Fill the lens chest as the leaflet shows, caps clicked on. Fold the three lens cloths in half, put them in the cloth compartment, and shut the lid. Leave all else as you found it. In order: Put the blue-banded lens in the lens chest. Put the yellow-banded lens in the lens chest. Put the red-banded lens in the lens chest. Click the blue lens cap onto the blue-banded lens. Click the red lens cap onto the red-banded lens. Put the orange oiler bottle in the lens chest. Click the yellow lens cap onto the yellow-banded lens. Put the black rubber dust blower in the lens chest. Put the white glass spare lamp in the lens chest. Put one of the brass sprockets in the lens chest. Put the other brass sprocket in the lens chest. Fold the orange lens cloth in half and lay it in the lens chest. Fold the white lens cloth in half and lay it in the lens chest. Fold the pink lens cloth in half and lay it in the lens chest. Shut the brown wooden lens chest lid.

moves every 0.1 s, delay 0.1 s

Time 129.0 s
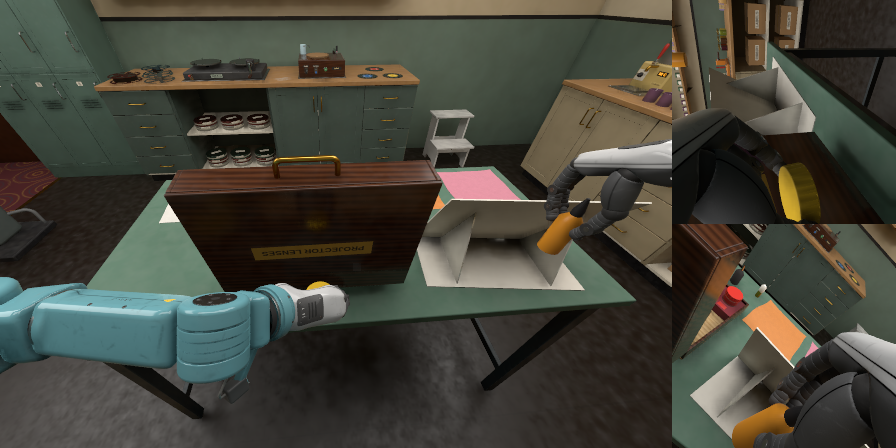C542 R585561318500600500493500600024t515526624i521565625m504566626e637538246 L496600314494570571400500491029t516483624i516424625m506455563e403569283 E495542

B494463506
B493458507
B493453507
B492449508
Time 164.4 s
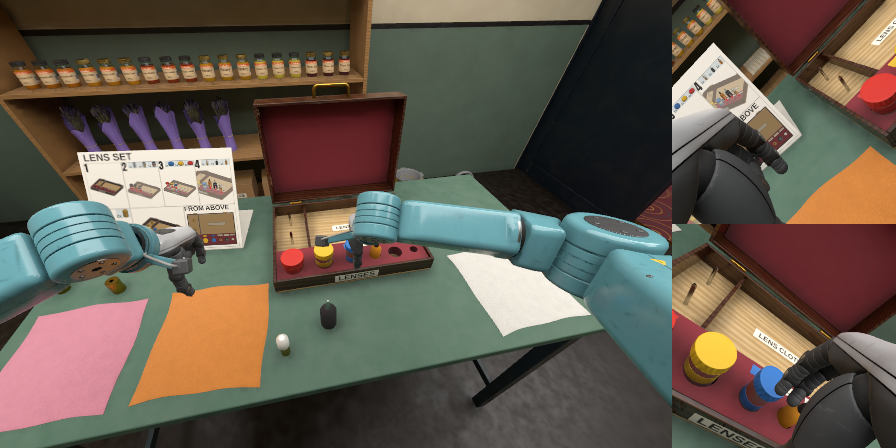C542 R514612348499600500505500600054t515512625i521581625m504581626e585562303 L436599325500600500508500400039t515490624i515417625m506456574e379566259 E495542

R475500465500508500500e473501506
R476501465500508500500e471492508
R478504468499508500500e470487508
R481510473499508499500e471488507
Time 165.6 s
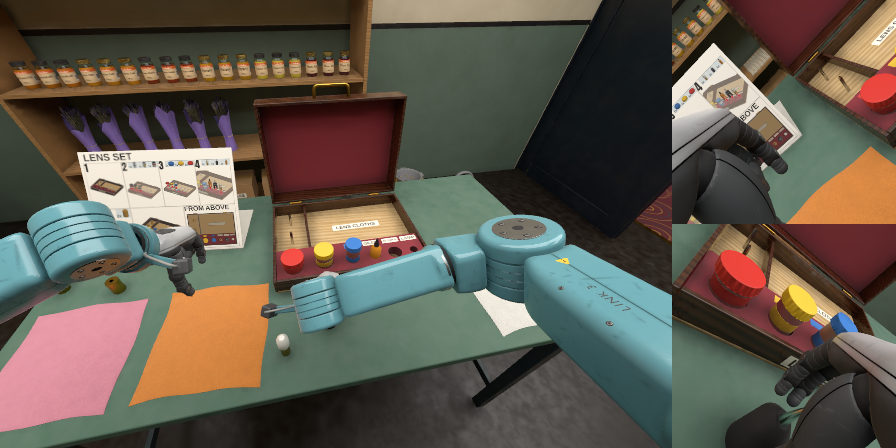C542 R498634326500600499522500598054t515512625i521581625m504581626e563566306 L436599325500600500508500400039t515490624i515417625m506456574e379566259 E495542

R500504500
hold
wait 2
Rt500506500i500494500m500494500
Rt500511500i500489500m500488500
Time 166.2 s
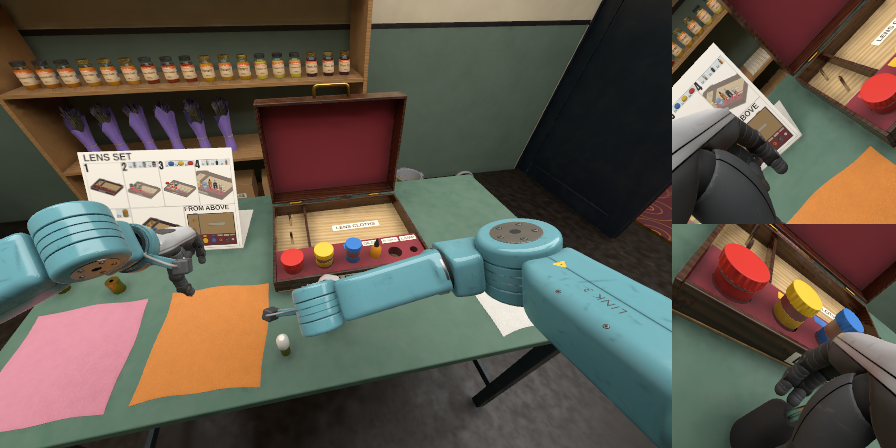C542 R498635326500600500522500598054t515512625i521581625m504581626e563567305 L436599325500600500508500400039t515490624i515417625m506456574e379566259 E495542

Rt500512500i500488500m500487500
Rt500511500m500494500
Rt500500499i500494500m500495500
Rt500502499i500498499m500498499
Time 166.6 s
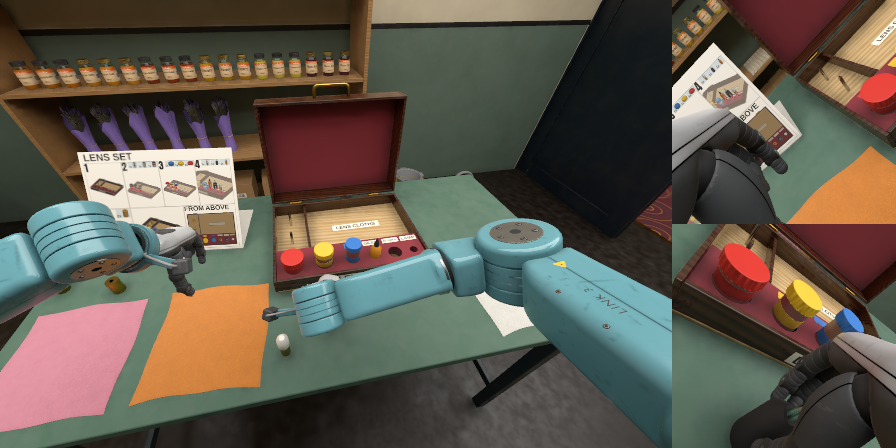C542 R498635326500600500522500598033t515522625i521570626m504570626e563567305 L436599325500600500508500400039t515490624i515417625m506456574e379566259 E495542

Rt500507498i500495498m500496498
Rt501513497i500494498m500497498
hold
Rt501512498m500496499
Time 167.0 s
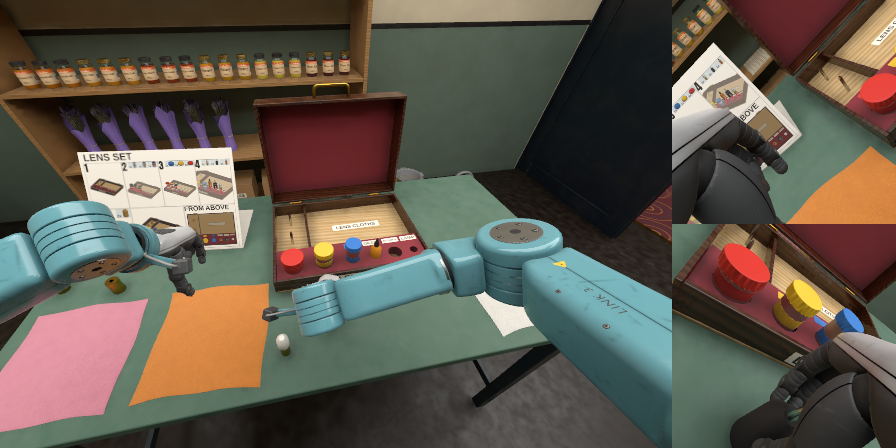C542 R498635326500600500522500598031t515522624i521568625m504568625e563567305 L436599325500600500508500400039t515490624i515417625m506456574e379566259 E495542

Ri499494499
Ri499493499
hold
hold
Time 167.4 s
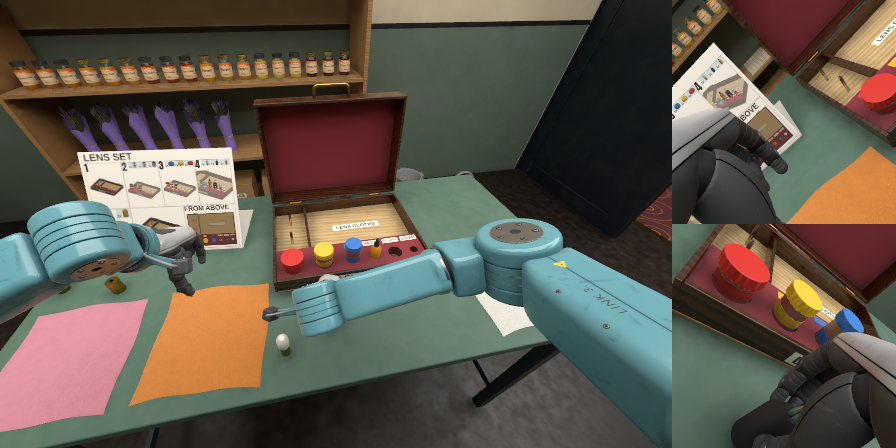C542 R498635326500600500522500598028t516525624i521568625m504568625e563567305 L436599325500600500508500400039t515490624i515417625m506456574e379566259 E495542

R500497500
R500493500t500510498i500492498m500495499
R500485500
R500479500
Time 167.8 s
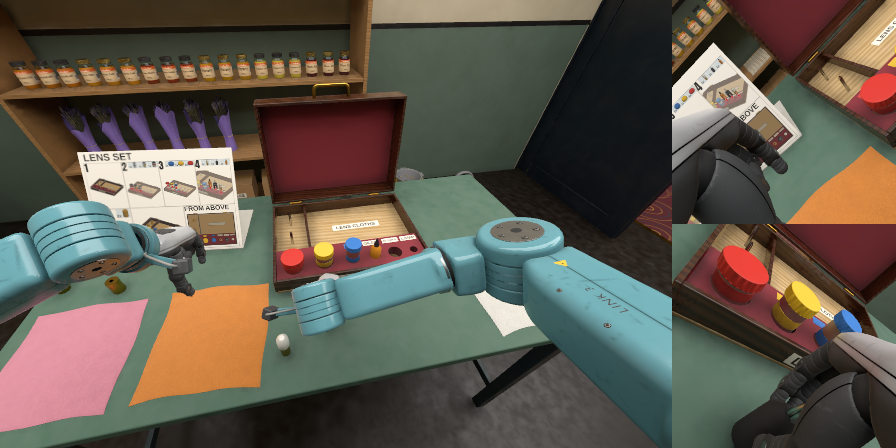C542 R498634326500600500522500598026t515525624i521567625m504567625e563566305 L436599325500600500508500400039t515490624i515417625m506456574e379566259 E495542

R502472502
R505469503500499500500
R513472508500497500500
R521478513500496500500
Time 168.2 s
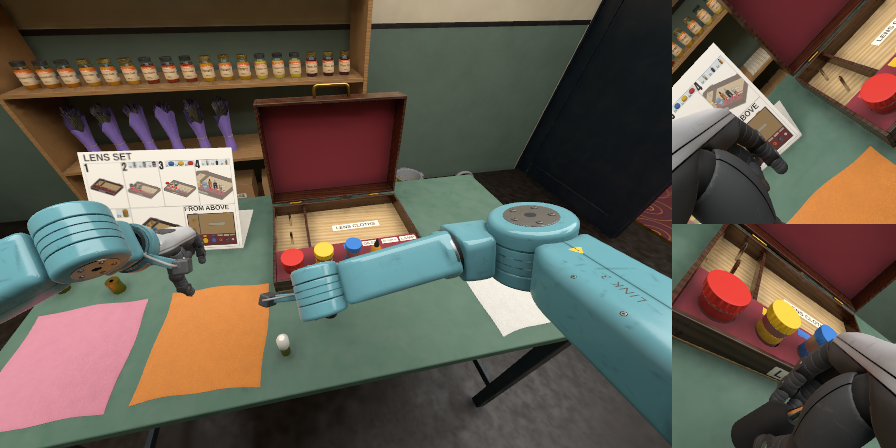C542 R499623326500600500522500598026t515525624i521566625m504566625e566560307 L437599325500600500508500400039t515490624i515417625m506456574e379566259 E495542

R530486518500495500500
R536493522500495500500
R539497524500494500500
R540498524500494500500
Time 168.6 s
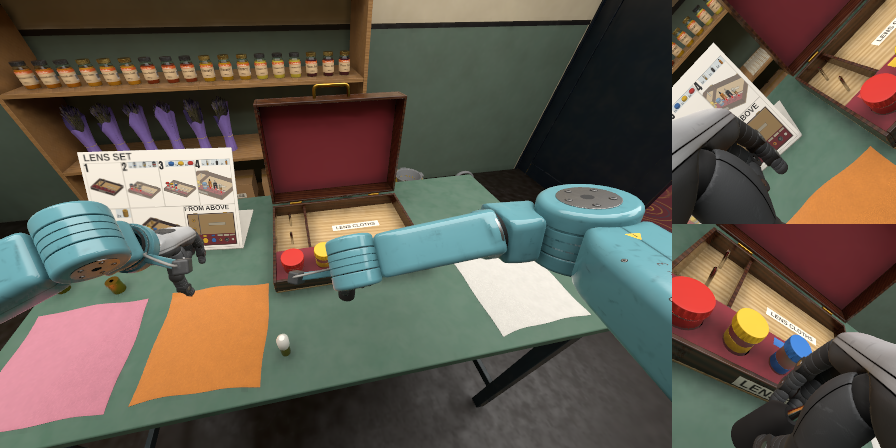C542 R511617333500600500515500599025t515525624i521566625m504566625e579554307 L436599325500600500508500400039t515490624i515417625m506456574e379566259 E495542

R540498525500494500500
R540498525500494500500
R540497525501494500500
R539497525501494500500
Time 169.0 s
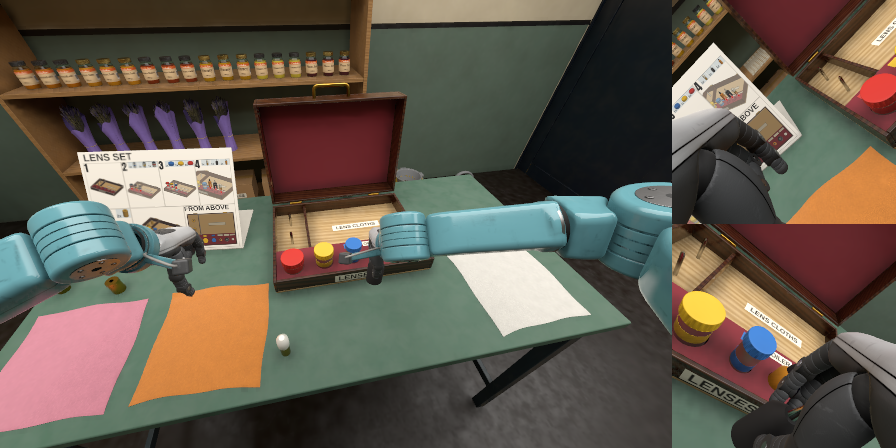C542 R528616344500600500506500600025t515525624i521566625m504566625e596550301 L436599325500600500508500400039t515490624i515417625m506456574e379566259 E495542

R534499528500494500500
R528500532500494500500
R519500537500494500500
R511501540500493500500
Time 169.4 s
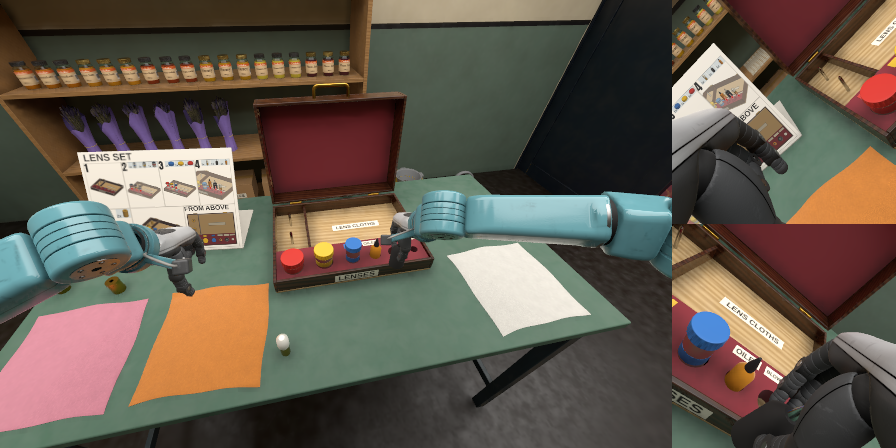C542 R543615357500600500496500600025t515525624i521566625m504566625e605548296 L436599325500600500508500400039t515490624i515417625m506456574e379566259 E495542

R504504539501493500500
R502508533501495500500
R501513521500497500500
R500516510
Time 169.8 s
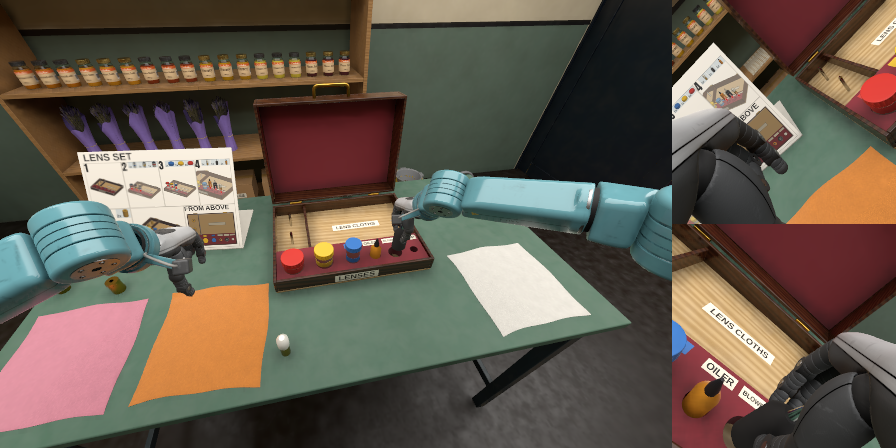C542 R545618372500600500487500599025t515525624i521566625m504566625e599549299 L436599325500600500508500400039t515490624i515417625m506456574e379566259 E495542

R500515502
R500510500501500500500
R500505500
hold
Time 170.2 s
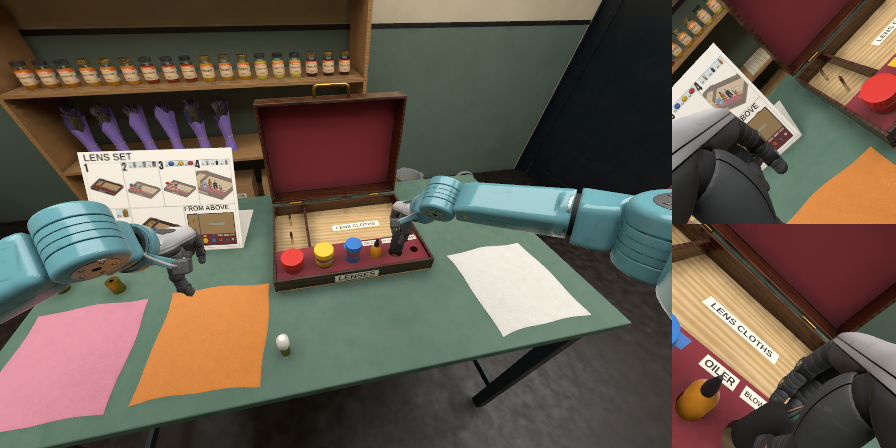C542 R545623374499600500486500599025t515525624i521566625m504566625e598552300 L436599325500600500508500400039t515490624i515417625m506456574e379566259 E495542

hold
hold
R500501500
R500502500499500499500
R499503500498500498500
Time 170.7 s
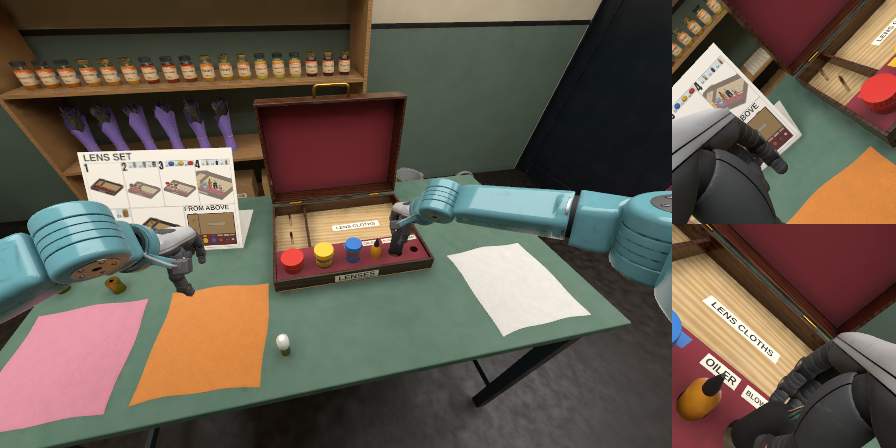C542 R546624374500600500487500599025t515525624i521566625m504566625e598552300 L436599325500600500508500400039t515490624i515417625m506456574e379566259 E495542

R499503500498500498500
R499504500498500499500
R500504500498500499500
R500505500
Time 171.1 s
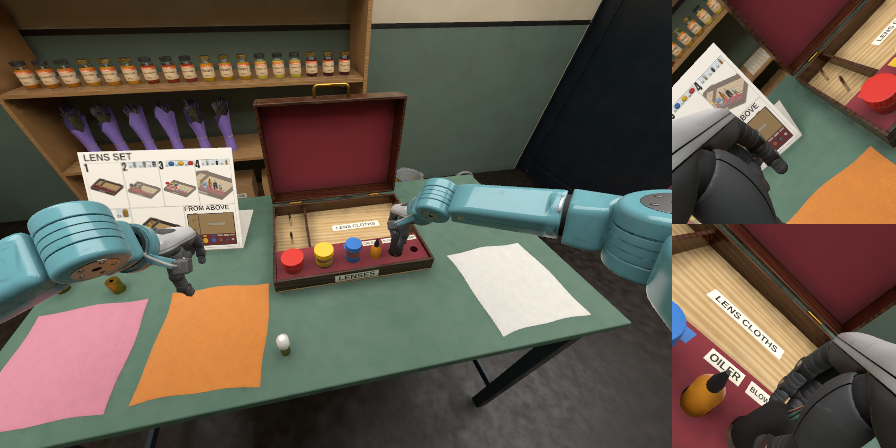C542 R545625373502600497487504599025t515525624i521566625m504566625e596552301 L436599325500600500508500400039t515490624i515417625m506456574e379566259 E495542

R500505500
R500506500
R500506500
R500506500
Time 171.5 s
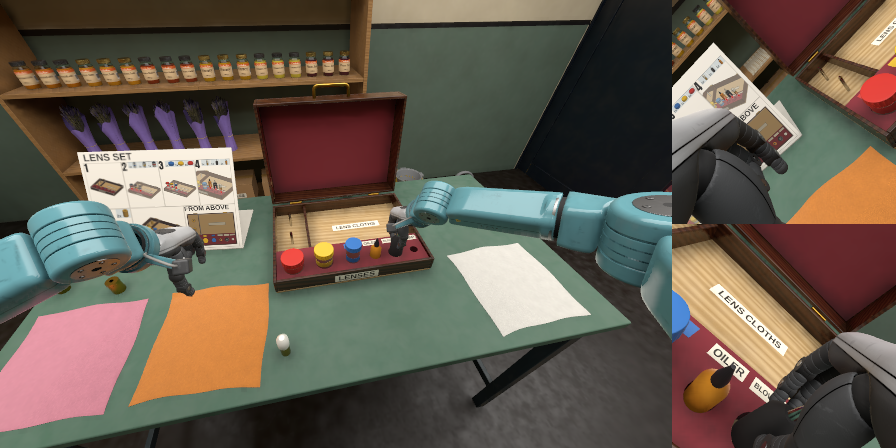C542 R545628373502600496487504599025t515525624i521566625m504566625e595554301 L436599325500600500508500400039t515490624i515417625m506456574e379566259 E495542

R500506500
R500506499
R500506499
R500505500
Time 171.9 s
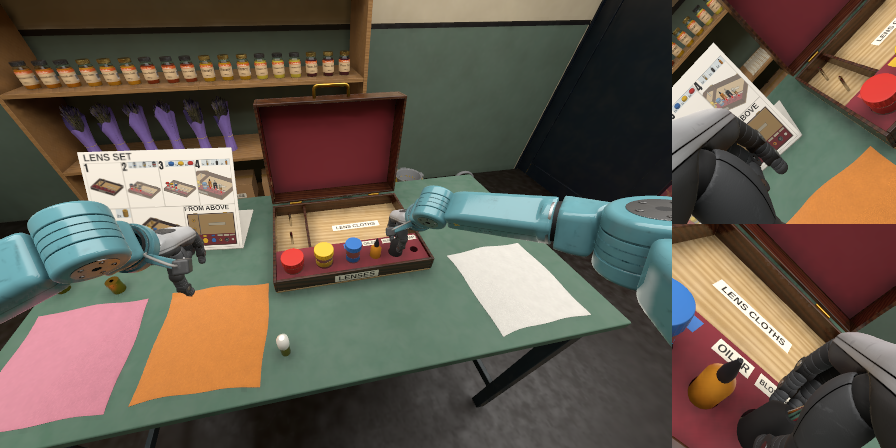C542 R545630373502600496487504599025t515525624i521566625m504566625e595555301 L436599325500600500508500400039t515490624i515417625m506456574e379566259 E495542

R500505501
R500506500
R500506500
R500506500
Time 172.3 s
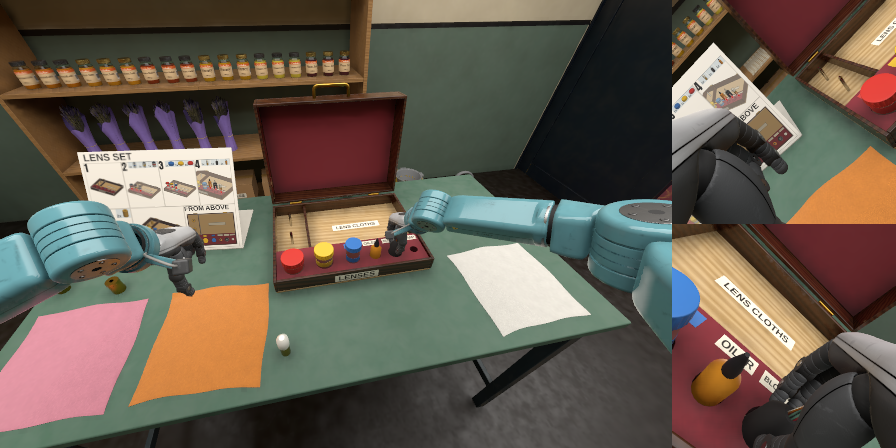C542 R545632373502600496487504599025t515525624i521566625m504566625e594556301 L436599325500600500508500400039t515490624i515417625m506456574e379566259 E495542

R500506500
R500505500
R500500500
hold
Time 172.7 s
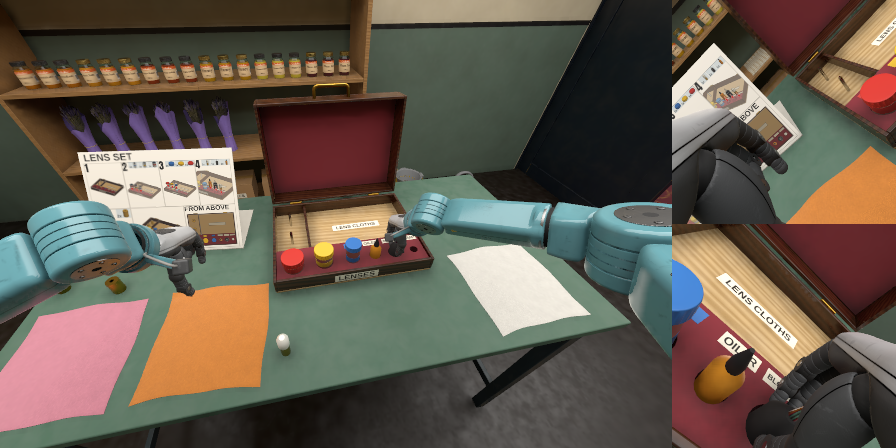C542 R545634374502600497487504599025t515525624i521565625m504566625e594557301 L436599325500600500508500400039t515490624i515417625m506456574e379566260 E495542

hold
hold
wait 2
Rt501509498i500496499m500498499
Rt500503500i500498500m500499500
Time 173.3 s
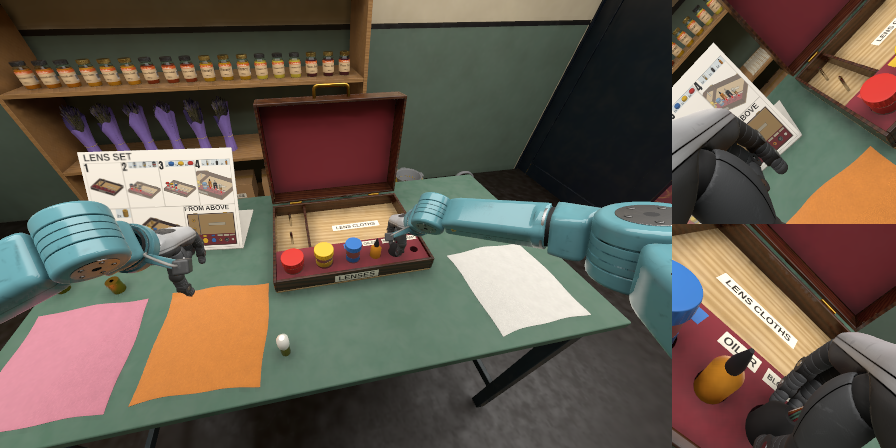C542 R545634373502600496487504599025t515525624i521565625m504566625e594557301 L436599325500600500508500400039t515490624i515417625m506456574e379566259 E495542

Rt500499500i500501500m500501500
Rt500499500i500501500m500501500
Rt500499500i500502500m500502500
Rt500498500i500502500m500503500
Rt500495500i500506500m500506500
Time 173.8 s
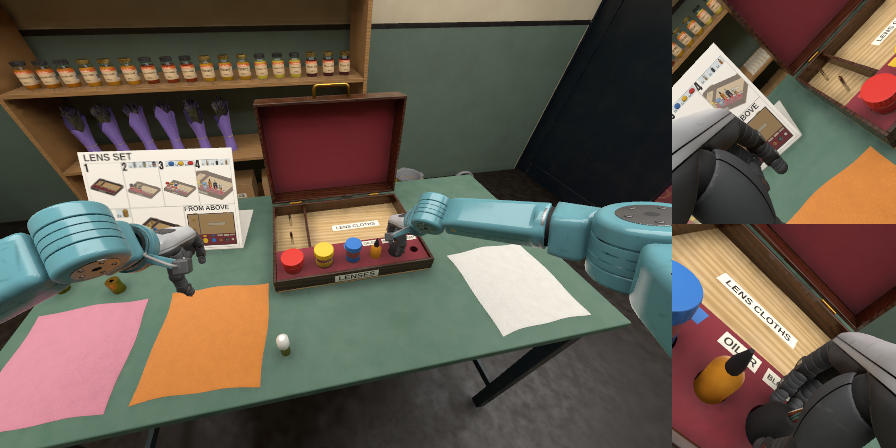C542 R545634373502600496487504599030t515523624i521567625m504567625e594557301 L436599325500600500508500400039t515490624i515417625m506456574e379566259 E495542

Rt501490500i500510500m500511500
Rt501492500i500509500
Rt500496500i500506500
hold
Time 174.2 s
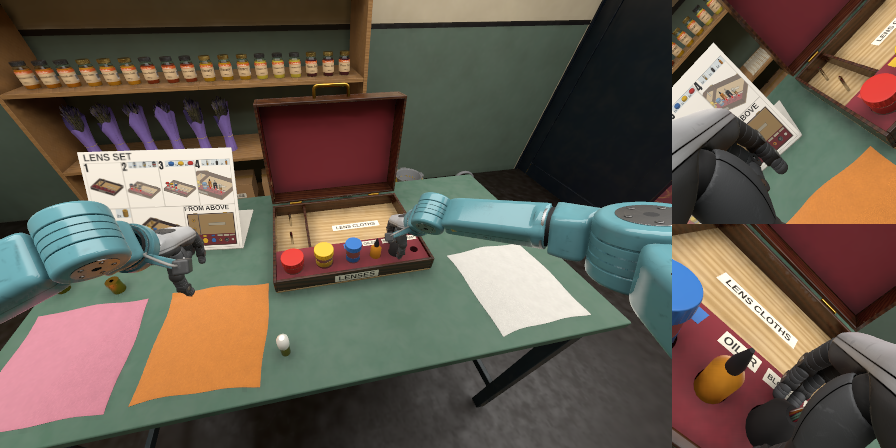C542 R545634373502600496487504599047t515515624i521577625m504577625e594557301 L436599325500600500508500400039t515490624i515417625m506456574e379566259 E495542

hold
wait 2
R500497500t500502500m500499500
R500492500t500506500i500497500
R500485500t500504500i500498500m500498500
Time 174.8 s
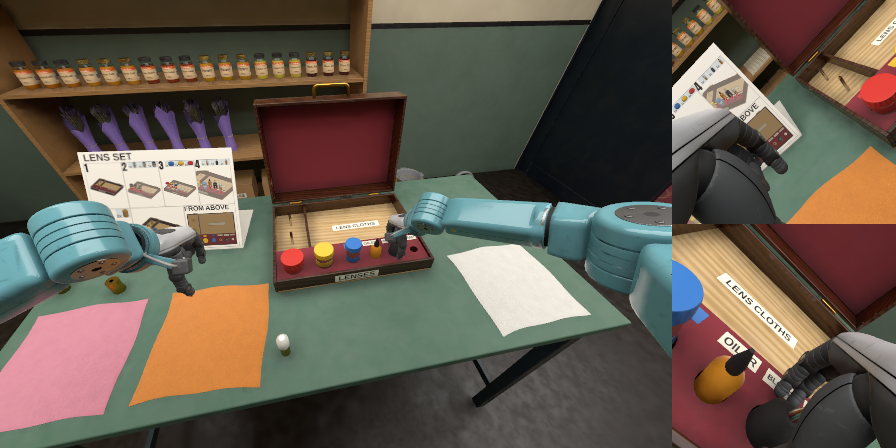C542 R545633373502600496487504599049t515515624i521579625m504579625e594556301 L436599325500600500508500400039t515490624i515417625m506456574e379566259 E495542

R500478499501500501500t500503500m500499500
R500470500t500506499i500496500m500497500
R500464499501500501500t500501500i500499500m500499500
R497462497502499501500t500505500i500497500m500498500
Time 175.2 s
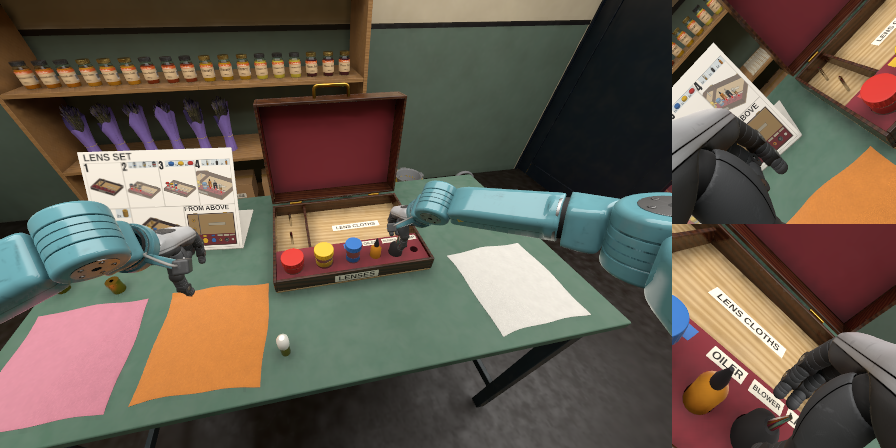C542 R545624373501600498487503599042t515520624i521576625m504577625e597552300 L436599325500600500508500400039t515490624i515417625m506456574e379566259 E495542

R493464493502500501500t500497500i500501500
R485475485501502501500t500497500
R476487478500503500500i500501500
R469496472500504500500
